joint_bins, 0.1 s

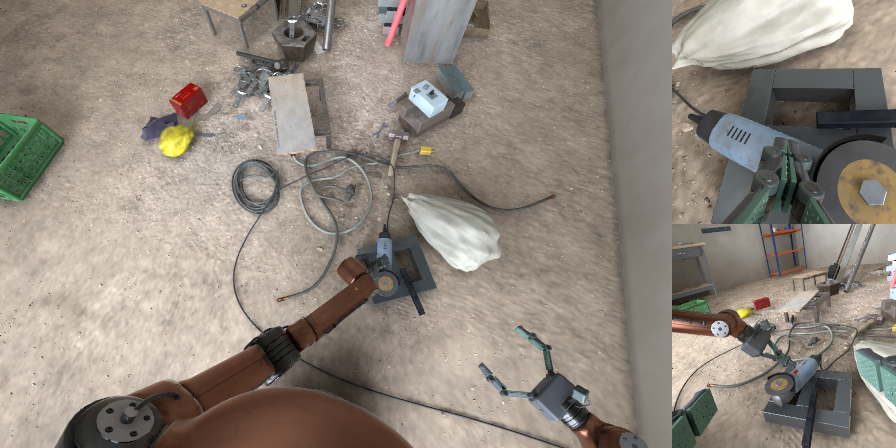R joints -1 40 25 100 121 -67 89, 547 -397 416, 56 79 -25, 83 -56 7, 138. L joints 49 -5 -19 48 11 -30 138, 774 -62 155, 51 -42 -75, -84 -44 -32, 0. Torso joints 31. Camera 384 18 1274, 40 13 -91, 30 -95 0

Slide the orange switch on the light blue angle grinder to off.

128 128 128 128 128 128 128 255 131 127 128 121 130 132 127 1 128
